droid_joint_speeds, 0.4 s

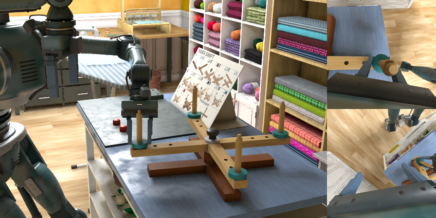R joints -7 126 28 110 -50 93 -148, 353 -326 359, 0 0 -100, 0 100 0, 110. L joints 85 20 -93 93 -91 56 -9, 471 -68 118, 9 -49 -87, -99 -17 0, 48. Torso joints 396. Base. Camera 744 -1241 634, -16 93 -33, 99 17 0

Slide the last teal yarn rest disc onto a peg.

[0.00, 0.00, 0.00, 0.00, 0.00, 0.00, 0.00, 0.00, -0.03, 0.00, -0.01, -0.01, -0.02, -0.02, -0.01, 0.44, 0.000, 0.000, 0.000, 0.000]
